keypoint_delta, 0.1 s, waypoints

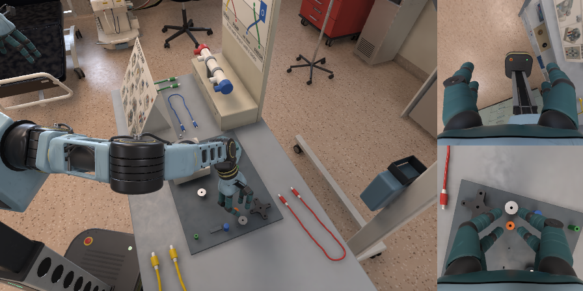R 62 773 374, 25 91 -34, -80 -1 -60, 23, tips 18 -20 131, 19 20 131, -19 20 131, -19 -20 131. L -694 492 802, 0 100 0, 99 0 -16, 112, tips 19 66 131, 19 -66 131, -19 -66 131, -19 66 131. Base. Camera 848, 0 78 63, 100 0 0

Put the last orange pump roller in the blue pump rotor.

R501508497499499497506499502t500500500i500500500m500500500r500500500 L501500500 B500500500
